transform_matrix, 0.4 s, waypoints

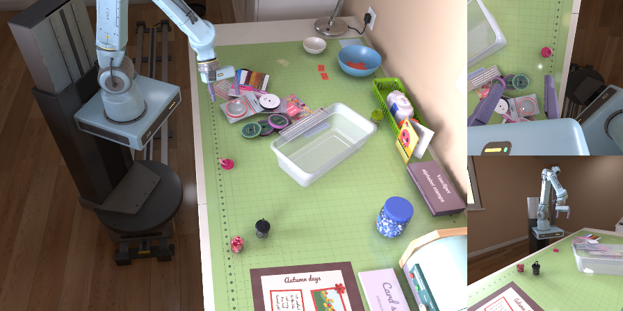R 452 -3 265, 35 -33 -88, -68 -73 0, 72. Base. Camera 925 -927 1141, -27 61 -75, 92 40 0
matrix: 0.640 -0.684 0.350 0.452 -0.598 -0.729 -0.332 -0.003 0.483 0.003 -0.876 0.265; gripper: 0.072
base: 0.000 0.000 0.000

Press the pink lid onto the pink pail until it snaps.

matrix: 0.872 -0.280 0.401 0.468 -0.247 -0.960 -0.133 -0.037 0.422 0.017 -0.906 0.203
